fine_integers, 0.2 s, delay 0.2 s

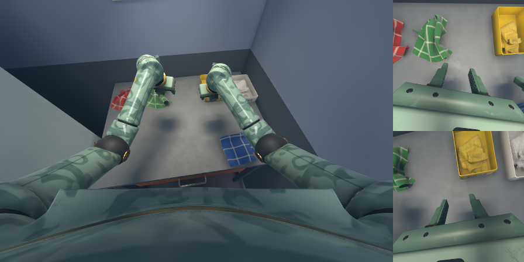R 591 -61 945, 45 9 -89, 20 -98 1, 50. L 606 142 968, 46 -7 -89, -15 -99 0, 50. Base. Head 0 60. Camera 108 -1 1435, 50 0 -87, 0 -100 0
59116,-6117,94506,-29990,-3003,-7269,5029,60648,14235,96774,30082,-2306,7353,4954,0,0,0,-8,10487

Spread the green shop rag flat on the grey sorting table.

59110,-6096,94508,-29993,-3004,-7274,5029,60648,14260,96759,30080,-2305,7353,4954,3466,3549,1702,-11,10487
